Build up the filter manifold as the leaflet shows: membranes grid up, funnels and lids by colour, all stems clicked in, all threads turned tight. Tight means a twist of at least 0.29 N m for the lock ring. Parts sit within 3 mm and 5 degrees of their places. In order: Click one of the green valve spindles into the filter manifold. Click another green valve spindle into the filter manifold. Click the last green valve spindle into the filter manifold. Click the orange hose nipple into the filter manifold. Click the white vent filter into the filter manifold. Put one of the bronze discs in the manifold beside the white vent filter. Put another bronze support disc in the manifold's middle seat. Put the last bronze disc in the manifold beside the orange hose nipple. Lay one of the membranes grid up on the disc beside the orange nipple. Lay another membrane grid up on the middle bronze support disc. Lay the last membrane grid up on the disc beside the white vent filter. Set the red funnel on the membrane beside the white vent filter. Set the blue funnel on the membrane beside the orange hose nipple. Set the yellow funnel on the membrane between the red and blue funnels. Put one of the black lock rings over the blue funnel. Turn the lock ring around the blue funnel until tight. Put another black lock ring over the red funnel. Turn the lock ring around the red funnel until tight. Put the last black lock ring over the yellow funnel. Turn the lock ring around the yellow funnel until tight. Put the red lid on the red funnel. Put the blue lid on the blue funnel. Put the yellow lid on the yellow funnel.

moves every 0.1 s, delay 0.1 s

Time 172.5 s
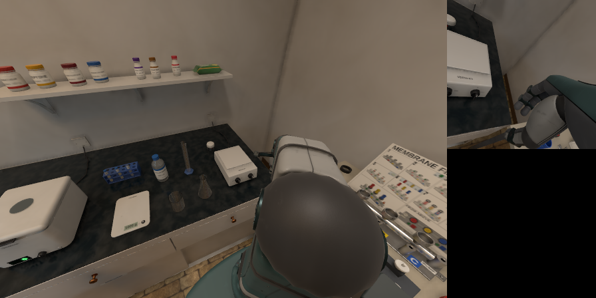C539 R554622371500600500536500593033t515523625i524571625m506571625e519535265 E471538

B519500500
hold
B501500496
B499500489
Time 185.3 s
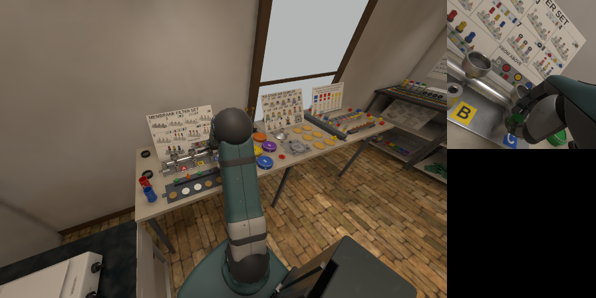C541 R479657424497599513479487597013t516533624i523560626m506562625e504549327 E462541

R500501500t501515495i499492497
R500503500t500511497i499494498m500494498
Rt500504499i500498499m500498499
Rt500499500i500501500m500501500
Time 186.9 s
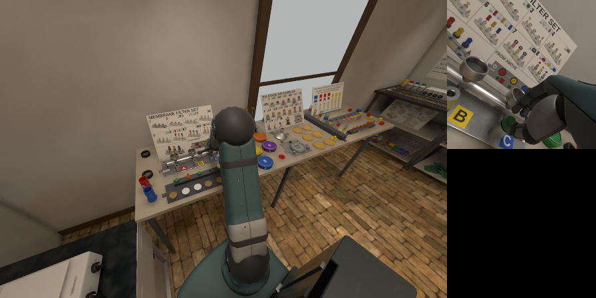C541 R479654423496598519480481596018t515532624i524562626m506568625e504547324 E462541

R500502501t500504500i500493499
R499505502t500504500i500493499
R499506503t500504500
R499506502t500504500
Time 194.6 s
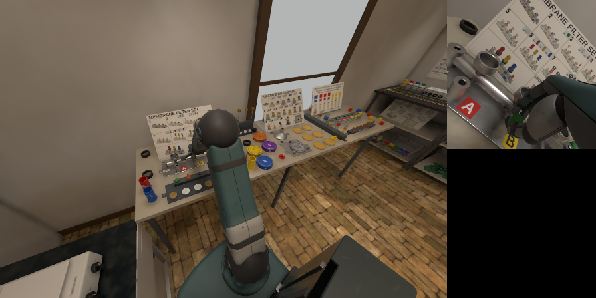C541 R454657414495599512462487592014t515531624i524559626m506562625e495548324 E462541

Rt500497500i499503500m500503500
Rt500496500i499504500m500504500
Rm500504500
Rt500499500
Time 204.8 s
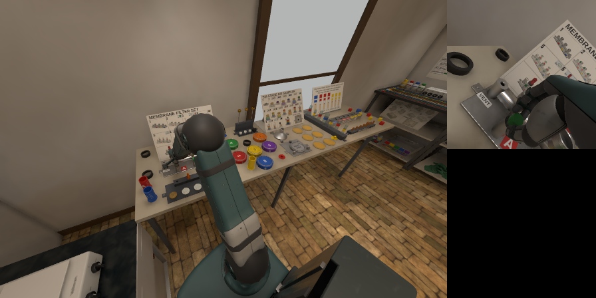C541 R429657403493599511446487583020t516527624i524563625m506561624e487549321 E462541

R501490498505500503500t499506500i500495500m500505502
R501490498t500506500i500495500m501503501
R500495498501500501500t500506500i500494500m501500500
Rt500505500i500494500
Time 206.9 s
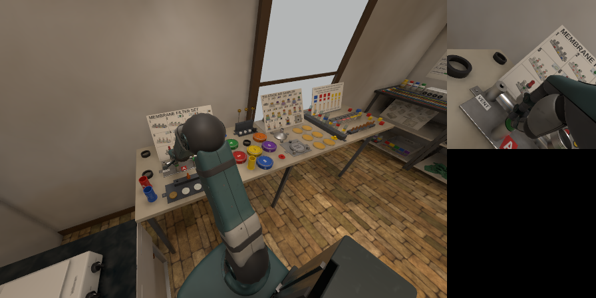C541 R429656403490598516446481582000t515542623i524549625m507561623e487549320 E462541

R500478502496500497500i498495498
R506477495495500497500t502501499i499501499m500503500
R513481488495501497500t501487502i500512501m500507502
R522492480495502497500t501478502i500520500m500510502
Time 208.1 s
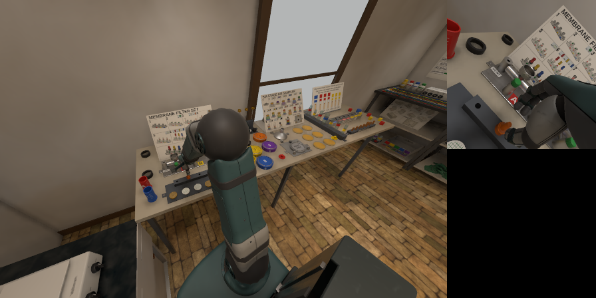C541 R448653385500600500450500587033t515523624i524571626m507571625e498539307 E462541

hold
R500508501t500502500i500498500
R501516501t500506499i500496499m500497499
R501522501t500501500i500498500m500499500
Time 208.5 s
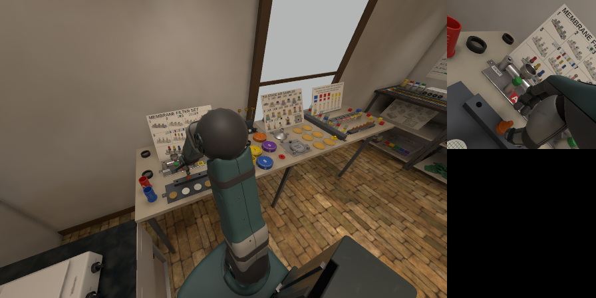C541 R448655385500600500450500587032t515523624i524570626m507571625e497540308 E462541

R500524500t500506499i499497499m500497499
R500521500500500500500t500499500i500501500m500499500
R500516500
R500509500m500500501
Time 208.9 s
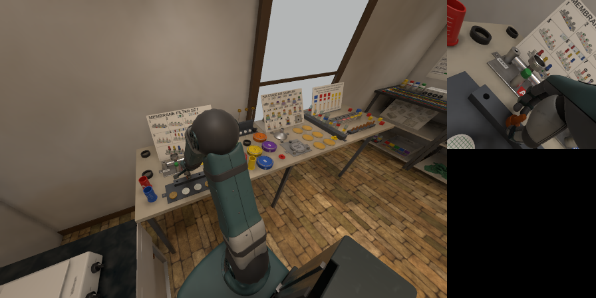C541 R449665385500600500450500587026t515527624i524568625m507569625e494543313 E462541

hold
hold
Rt500504500i500496500m500495500
hold
Ri500495500m500494499
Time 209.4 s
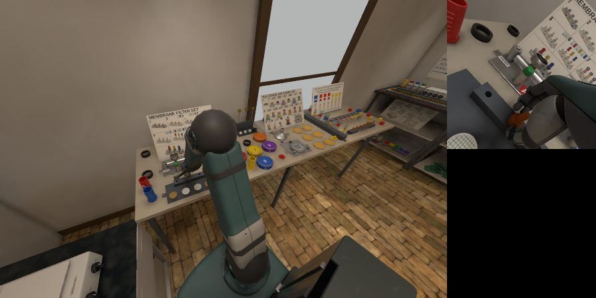C541 R449666385500600500450500587027t515526624i524568625m507568626e493544315 E462541

Rt500503500i500495500m500495500
Rt500503500i500496500m500495500
Rt500498500i500495500m500501500
Ri500495500
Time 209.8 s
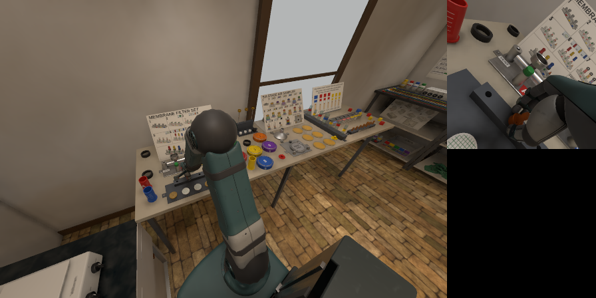C541 R449666385500600500450500587018t515529624i524562625m507562626e493544315 E462541

Ri500495500m500501499
Rt500506499i499498499m500496499
Rt501511498i499497498m499493498
Rt501508499i499499499m499495499
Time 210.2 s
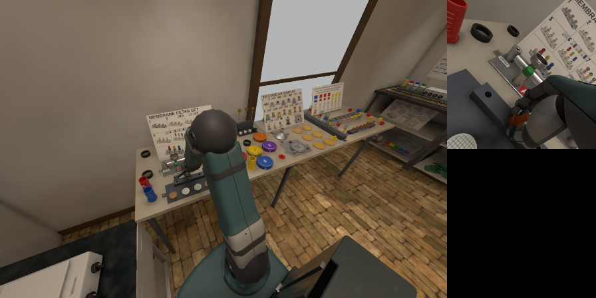C541 R449666385500600500450500587017t515528624i524558626m507562625e493544315 E462541

Rt501508498i499497498m500495498
Rt500509497i499496498m500494498
Rt500510497i499495498
hold
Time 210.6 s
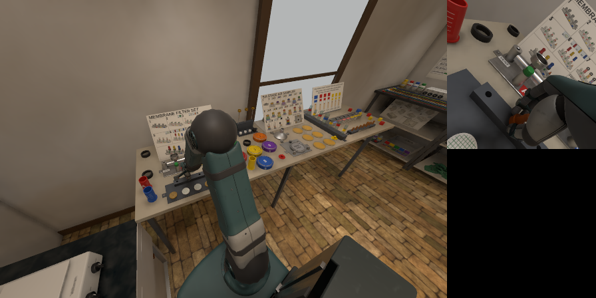C541 R449666385500600500450500587015t516530624i523559624m506561625e493544315 E462541

R500498500
R501486500
R502472502500501500500
R507462510500503500500
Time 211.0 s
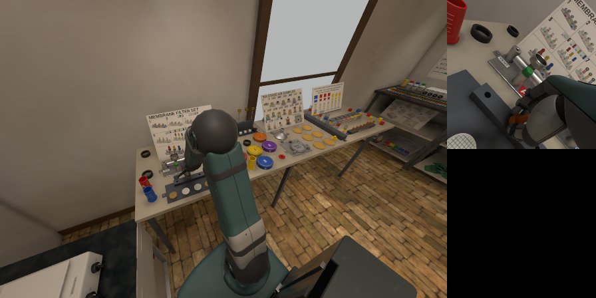C541 R449664385500600500450500587014t516530624i523558624m506561625e494543313 E462541

R514459521500505500500
R522467533500508500500
R528477541500509500500
R531483545500509499500t499511497m500493497
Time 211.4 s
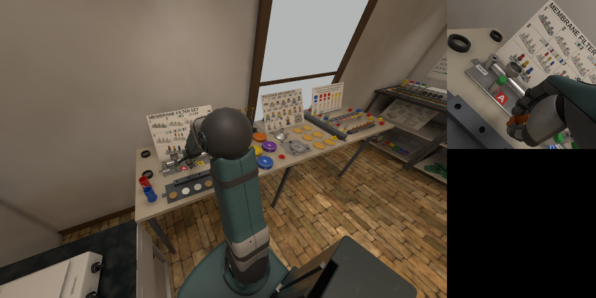C541 R454648394500600500457500590014t516530624i523558624m506561625e500539308 E462541

R532484546500509500500t499512497
R532485546500509500500t500514496i499495499m500492497
R533486546500509500500t500515496
R533487547501508500500m499491496
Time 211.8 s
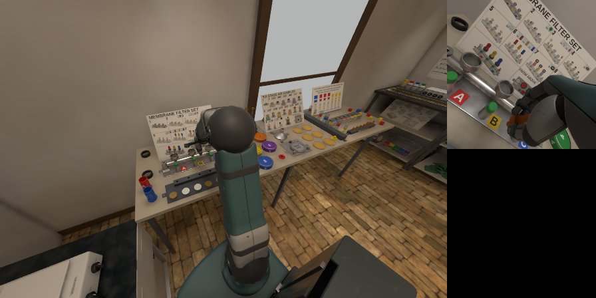C541 R467641413500600500469500595014t515531624i523558625m507561625e502542315 E462541

R533489546501508500500i499494498
R533495546501508500500
R532504545501507500500
R527522537501505500500
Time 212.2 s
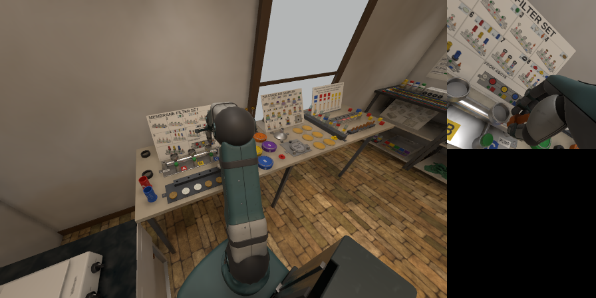C541 R480637432500600500481500598014t515531624i523558625m506561625e505548326 E462541

R520537526500504500500
R511539515
R506533507
R503519501t500512497i499496499m500492497
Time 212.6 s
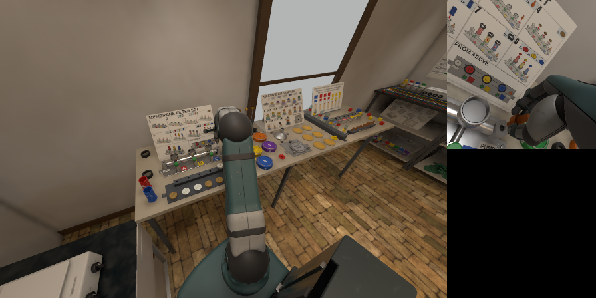C541 R489649444500600499488501599014t515531624i523558625m506561625e506557338 E462541

R501506500501500500500t500509497i500498499m500493497
R500500500
hold
hold
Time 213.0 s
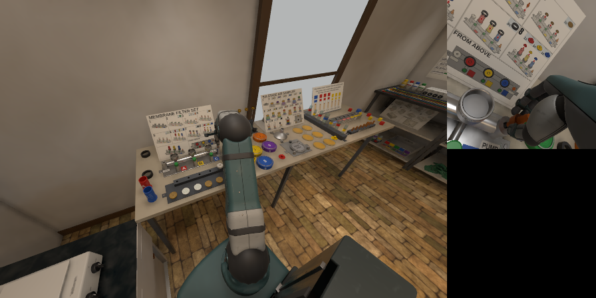C541 R489654445500600500488500599014t515531624i524558625m506561625e506559340 E462541

R500502500
R499504501
R499505501
R500505500
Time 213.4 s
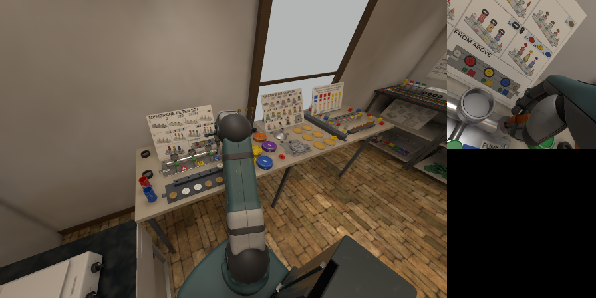C541 R489655445500600500488500599014t515530624i524558625m506561625e506559340 E462541

R500505499
R500506500
hold
hold
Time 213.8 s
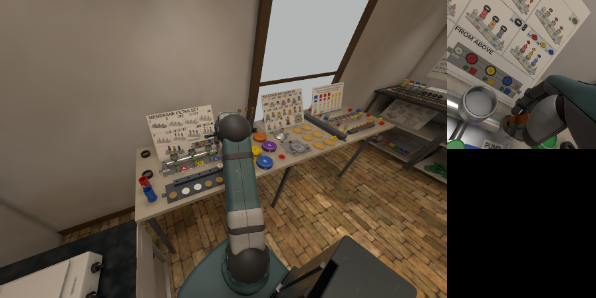C541 R489657445500600500488500599014t515530624i524558625m506561625e506560341 E462541

hold
R500502500t500513496i499497499m499491496
R500505500t502523491i498492497m499486493
R500507500t503530488i498488496m499483492
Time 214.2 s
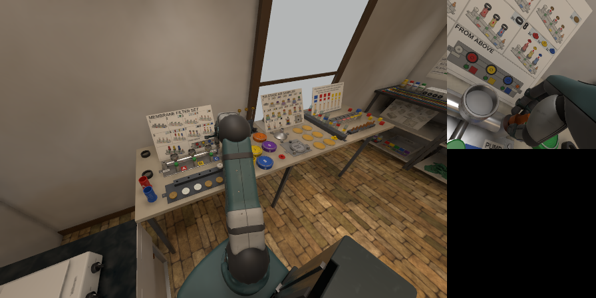C541 R489658445500600500488500599014t515531624i524558625m506561625e506561341 E462541

R500507500m499483491
R500508500t502529488m499482491
R501509500t502534485i497487495m500481490
R502513500t503537481i496486493m501479489
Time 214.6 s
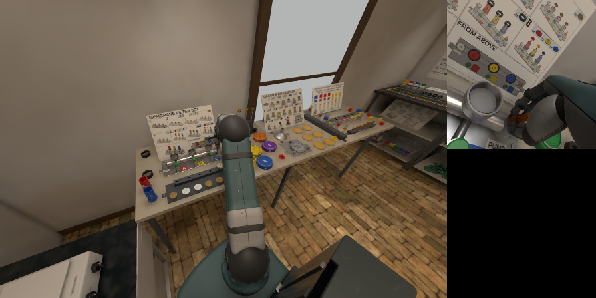C541 R489660446500600500488500599011t516532623i524556624m504560624e506562343 E462541

R501516500t504541478i496484492m499477487
R501516500t505541477i496482491m497479489
hold
Ri495485493
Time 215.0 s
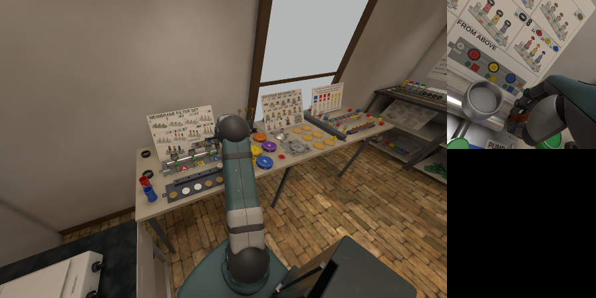C541 R489661446500600501488499599008t517533623i527552622m505560624e506562344 E462541

Rt504540478i493491495
R502513501
R502506501
R503498502t503530486i497490495m501483493
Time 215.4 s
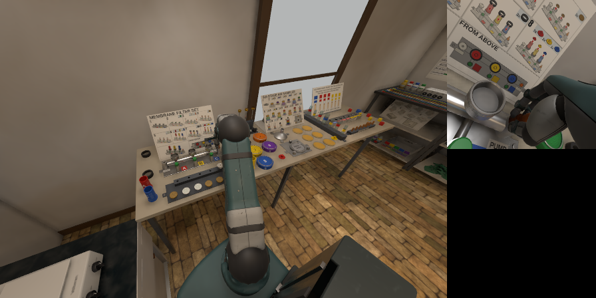C541 R489660446500600501487499599008t516534623i523553623m503561623e506562344 E462541

R504497502t501511497i500496498m501494498
R504497502t500499500i501500500m501500500
Rt500497500i501502500m501503500
Rt500496499i501504499m500504499
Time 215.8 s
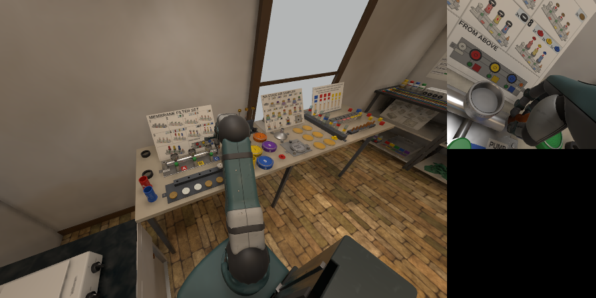C541 R489660445500600500487500599012t517532623i525554623m503562624e506561342 E462541

Rt499493500i501512501m501510500
R501499500t498493501i500514501m502507501
Ri498513501m502503501
R499498500t499499501i498505501m502499501
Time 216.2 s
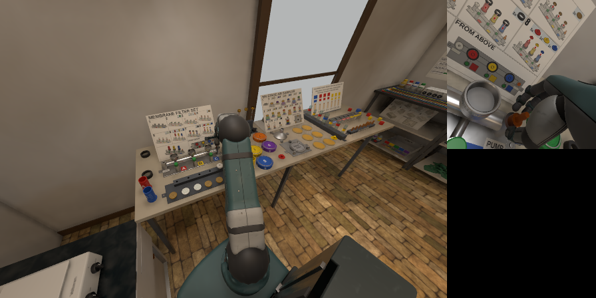C541 R489660445500600500488500599030t516524624i526567624m505570624e506561342 E462541

R500488500i499500501
R500476500
R500464498
R500457494t500494500i500506500m500507500
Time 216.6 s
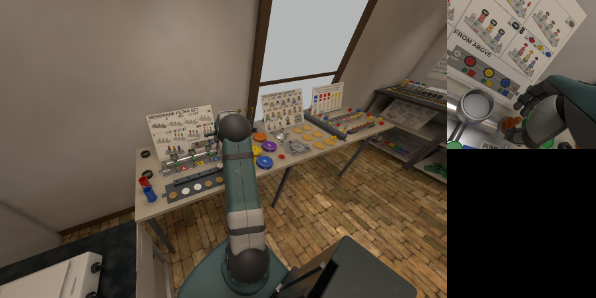C541 R489653445500600500488500599030t515524624i524570625m506569625e506559340 E462541

R502463480t500490500i500510500m500510500
R504474466m500509500
R506487456
R506499452
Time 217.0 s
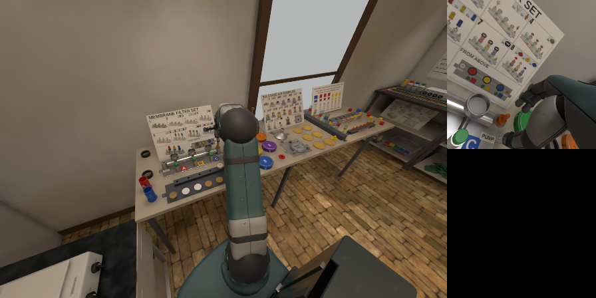C541 R490638435500600501488499599048t515515624i524579625m506578625e507550329 E462541

R505509452
R505517454
R505524457
R504527462
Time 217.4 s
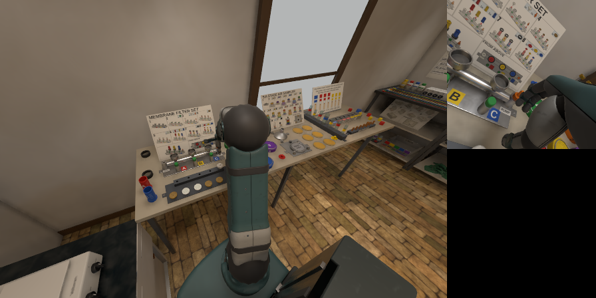C541 R492643414500600501488499599050t515514624i524579625m506579625e509541315 E462541

R503526473
R502523485
R501514494
R500505498
